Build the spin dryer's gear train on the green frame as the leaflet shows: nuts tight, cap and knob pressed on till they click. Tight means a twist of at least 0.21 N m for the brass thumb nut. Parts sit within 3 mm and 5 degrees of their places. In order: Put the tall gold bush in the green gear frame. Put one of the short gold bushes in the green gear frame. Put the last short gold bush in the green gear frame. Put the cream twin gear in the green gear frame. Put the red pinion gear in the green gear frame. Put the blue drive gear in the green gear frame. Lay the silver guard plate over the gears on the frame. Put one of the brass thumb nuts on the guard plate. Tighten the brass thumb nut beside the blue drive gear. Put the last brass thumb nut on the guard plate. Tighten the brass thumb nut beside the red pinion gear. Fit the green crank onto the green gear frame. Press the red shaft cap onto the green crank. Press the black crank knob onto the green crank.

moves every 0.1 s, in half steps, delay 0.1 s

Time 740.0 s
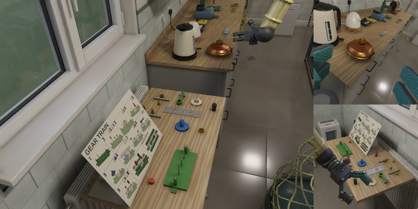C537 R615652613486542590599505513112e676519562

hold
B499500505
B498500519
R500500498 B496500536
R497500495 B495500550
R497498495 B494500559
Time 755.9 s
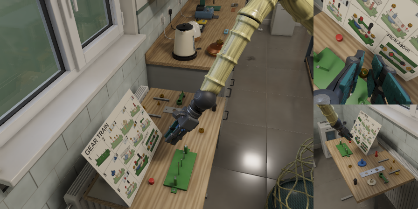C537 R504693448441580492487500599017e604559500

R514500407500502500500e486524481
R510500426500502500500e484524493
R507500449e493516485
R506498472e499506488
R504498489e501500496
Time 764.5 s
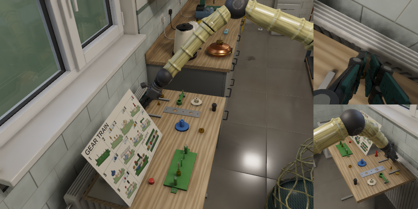C537 R465719553441580507511500599010e588596572

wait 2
R500474500500498500500
R503450495500496500500
R518442469500494500500
R535454443500494500500e517446486
R546468422500492500500e514444468
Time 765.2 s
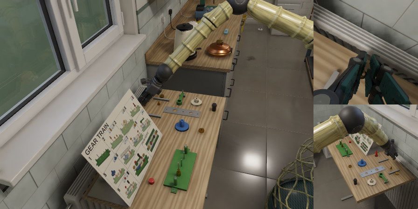C537 R467710549440580504507500600010e592587572

R555480412500492500500e511446459
R558488410500492500500e509454459
R558488410500492498500e509460467
R556490410500492498500e508468472
R553490406500492498500e507476474
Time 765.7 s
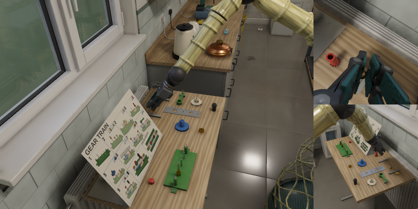C537 R483705525440580500500500600010e595574562

R550492401500490498500e502482473
R546492400500492500500e499484467
R539494399500492500500e496488462
R537498398500490500500e495492456
R533498399500490500500e492496453
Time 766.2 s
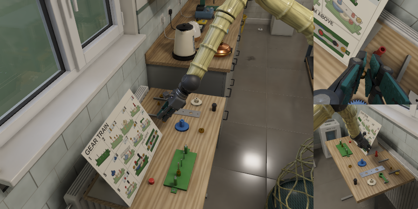C537 R496703498440580495492499600010e595570552

R531498397500492500500e491498449
R526498396500492498500e490500443
R526500396500492498500
R526500394498490500500
R526500394498490500500e493504440
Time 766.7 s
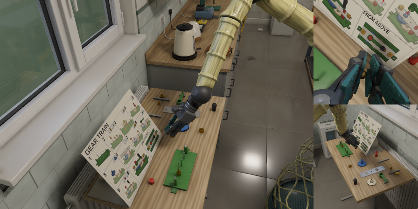C537 R504703470441580491484499599010e593570536

R525498398500492500500e493506440
R522498405500492500500e495506442
R520500422e498504451
R514500444498496500500e497506466
R508500472498496500500e499502484
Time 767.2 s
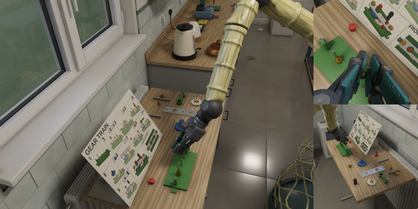C537 R511703444442580487477500597010e592571521

R503500493500498500500e499502496
hold
hold
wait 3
R500500502
hold
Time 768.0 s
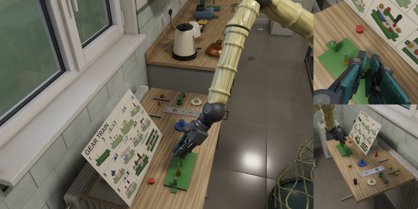C537 R511703442442580486476500597010e592571521

hold
R500500500
hold
R500502500
R502506498
R502508498
R500510498
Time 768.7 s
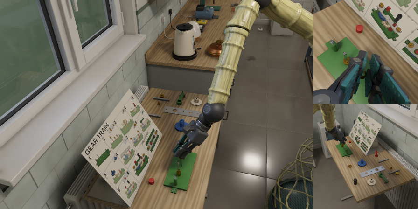C537 R511704442442580486476500597010e591572521

R500510500
R500508500
R500508500
R500510500
R500508500
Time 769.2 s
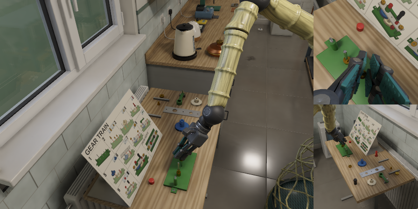C537 R511706442442580486476500597010e590574520

hold
hold
R500516500
R500534500
R500540500e482532504
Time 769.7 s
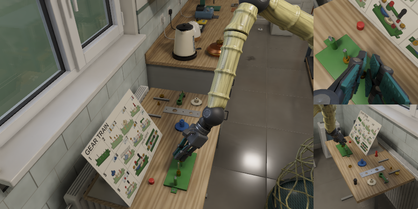C537 R511710442442580486476500597010e589577520

R500534500e485530505
R502524500
R502514500500500500510
R500506500500500500507
hold
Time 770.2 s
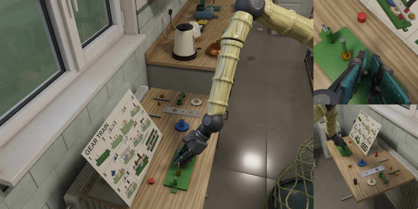C537 R511717442442580486476500597013e586582520

hold
hold
hold
R502476500500502500500
R500452502500504500529
R499434513500506500500e524452507
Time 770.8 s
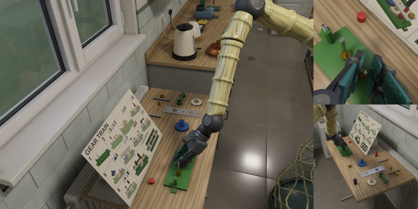C537 R511713442442580486477500597017e588578520

R494436530500508500500e525452521
R487460562500508500500e519466539
R483486590500508498500e510484557
R479498601500510498500e506494564
R478500603500510500500e505496562
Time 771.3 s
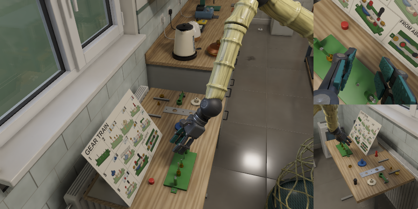C537 R508702458441580491484500599046e593570532

R481500600502510500500e507496560
R481500600502510500500e509496559
R479500601500510500500e510498557
R479500603500510500500e512498557
R481500600500510500500e514498554
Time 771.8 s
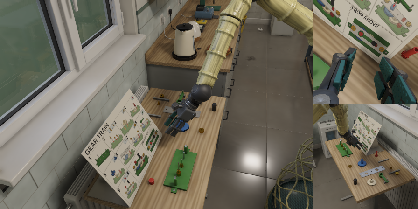C537 R502703487441580496494500600046e595569549

R481500600500510500500e513500552
R481498600502510500500e513500550
R479498603502510500500e513500548
R479500603500510500500e514502544
R481500600500510500500e513504542
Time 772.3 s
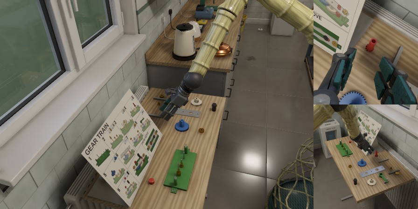C537 R496703515441581502503500600046e599570563

R481498600500510498500e513504540
R479498601502508500500e512504538
R479500601502508500500e510508537
R481502600500510500500e510510537
R481508598500510500500e506516536
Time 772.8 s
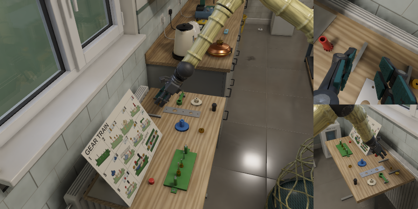C537 R490703544442581507512500599046e602572574

R483518590500508500500e501524534
R486524569e498526527
R491526543e496524517
R496516519
R501504504
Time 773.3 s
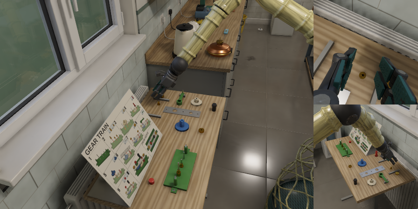C537 R486709563442581509516501599046e601577581

hold
hold
hold
hold
R500498498
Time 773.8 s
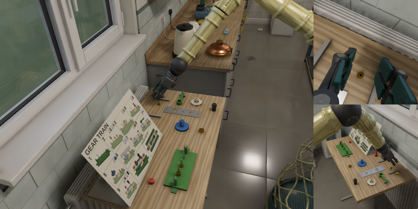C537 R486708563442581509516500599046e601577581

hold
hold
R500500498
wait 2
R502516500500500500478
R502534500
R502540500
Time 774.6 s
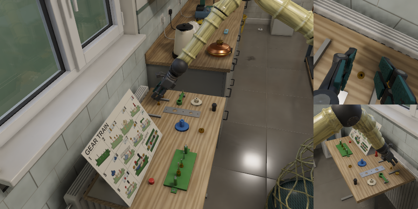C537 R486712562442581509516500599028e600580580

R500536500
R500528500e492524510
R502520500e494518510
Re497508505
R502502498
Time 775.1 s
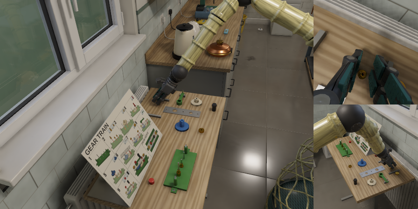C537 R486719563442581509516500599024e598585582

R502500498
R500500498500500500476
hold
hold
R502498500
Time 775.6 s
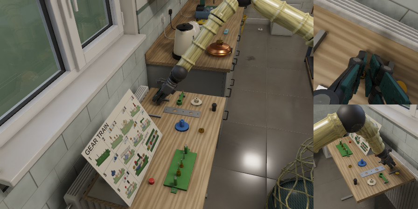C537 R486719563442581509516500599010e598585582

hold
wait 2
R500476498
R501452496e514464489
R506436480502502500500e519454484
R510438461
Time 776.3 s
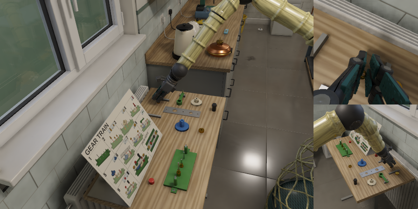C537 R486713562442581509516500599010e600579580

R516456433
R523480409500502500500e495474460
R525492398e491482457
R525492398500502500500e490484453
R525490398e491484449
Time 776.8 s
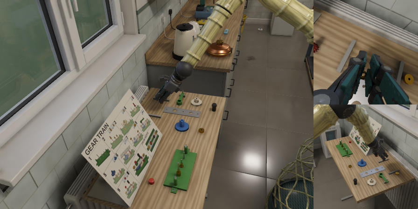C537 R492704540442581511518500598010e600571569

R524490396500502498500e490484447
R524490396e490486443
R525492398500502500500e490488443
R525492398e491488441
R525490400e493488438
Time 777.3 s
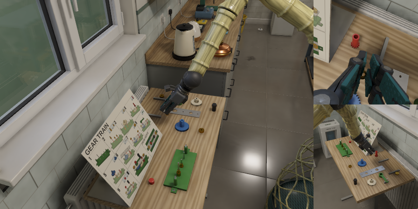C537 R499702512443581512520500598010e597567553

R525490398e494490436
R525490398500502500500e494492434
R525492398e494494434
R525492400500502500500e496496433
R525492400e498498433
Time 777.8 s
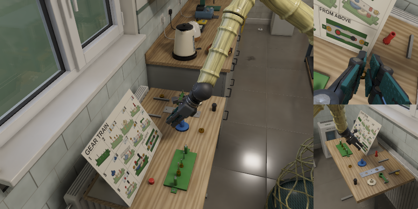C537 R507699484443581513521500598010e596565534

R525492398500502500500e497500431
R524500403e495506431
R523510407e494512434
R517520429498500500500e492518446
R513522454e492518463
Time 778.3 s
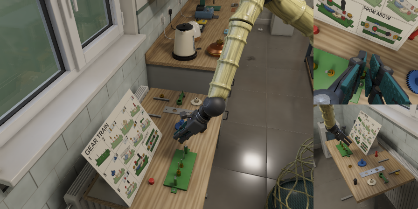C537 R513700457443581514523500597010e595567516

R505514478
hold
hold
R502500502
hold
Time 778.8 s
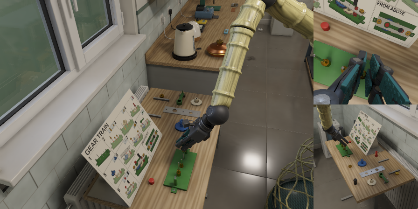C537 R515703453443581513523500597010e594569514

R500504500
R500508500
R500510502
R500510500
R500510500
